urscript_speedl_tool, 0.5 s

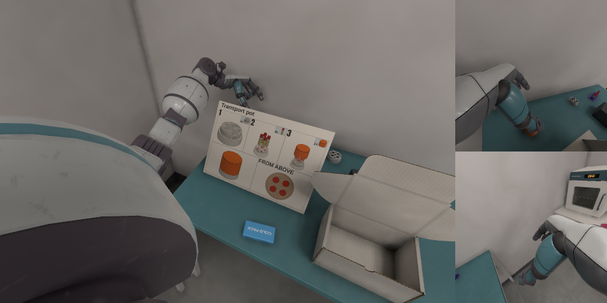R 956 253 -153, -12 77 63, 98 1 18, 68, tips 21 -2 154, 21 118 155, 9 54 93. L 117 492 847, 59 68 -44, -60 1 -80, 62, tips 22 -2 153, 22 -114 155, 8 -54 93. Base. Head 52 43. Camera 683, 0 68 73, 100 0 0

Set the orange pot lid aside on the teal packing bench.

speedl(in_tool([0.000, 0.000, 0.000, 0.00, 0.00, 0.00]), a=5) # right
rq_move(109) # right
set_thumb([0.000, 0.000, 0.000]) # right
set_index([0.000, 0.000, 0.000]) # right
set_middle([0.000, 0.000, 0.000]) # right
speedl(in_tool([-0.143, -0.004, 0.117, -0.07, -0.05, 0.02]), a=5) # left
rq_move(121) # left
set_thumb([0.000, 0.000, 0.000]) # left
set_index([0.000, 0.000, 0.000]) # left
set_middle([0.000, 0.000, 0.000]) # left
set_base([0.000, 0.000, 0.000])
set_head([0.00, 0.00])
